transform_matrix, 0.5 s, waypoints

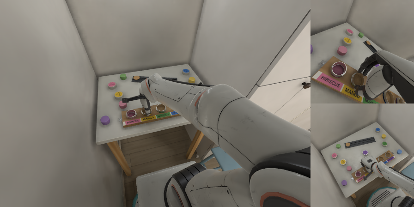R 486 64 56, -1 0 -100, 100 -5 -1, 47, tips 22 32 177, 34 100 178, 9 100 178, -14 60 82, -31 59 74. Camera 17 137 622, 65 -17 -74, -25 -97 0
matrix: 0.050 0.999 -0.011 0.486 0.999 -0.050 0.000 0.064 0.000 -0.011 -1.000 0.056; gripper: 0.047; thumb: 0.022 0.032 0.177; index: 0.034 0.100 0.178; middle: 0.009 0.100 0.178; ring: -0.014 0.060 0.082; little: -0.031 0.059 0.074

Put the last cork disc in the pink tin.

matrix: 0.059 0.998 -0.010 0.498 0.998 -0.059 0.000 0.064 0.000 -0.010 -1.000 0.063; gripper: 0.052; thumb: 0.022 0.030 0.177; index: 0.034 0.103 0.178; middle: 0.009 0.103 0.178; ring: -0.014 0.058 0.090; little: -0.031 0.057 0.081
